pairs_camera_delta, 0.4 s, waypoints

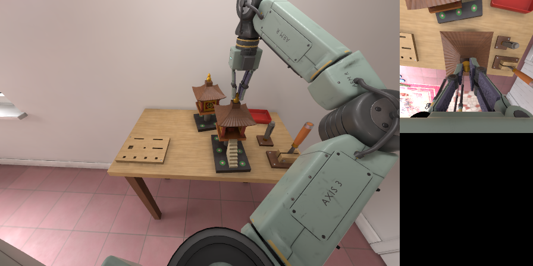R 138 -146 520, 0 73 68, 100 -4 4, 13. Base. Camera 546, 0 -73 -68

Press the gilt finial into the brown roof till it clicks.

position x=+0 y=+1 z=+1 rotation rx=+0.0 ry=+0.3 rz=+0.3 grip=-6 | base forward=+0 left=+0 turn_left=+0.0
